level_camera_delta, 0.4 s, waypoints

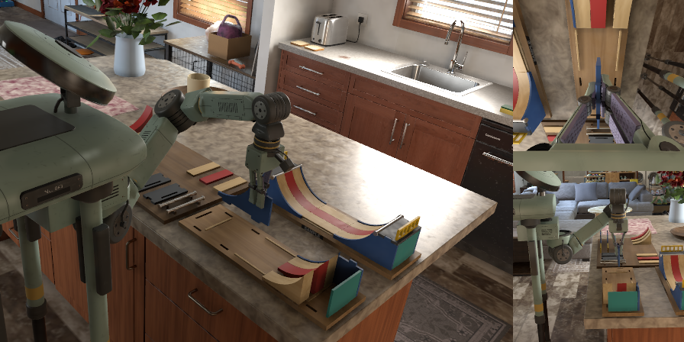R 77 667 1144, -1 100 1, -69 0 -72, 5. Base. Camera 837, 5 46 89, 99 -10 0

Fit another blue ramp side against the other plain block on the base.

R565490360500500499495 B500500500
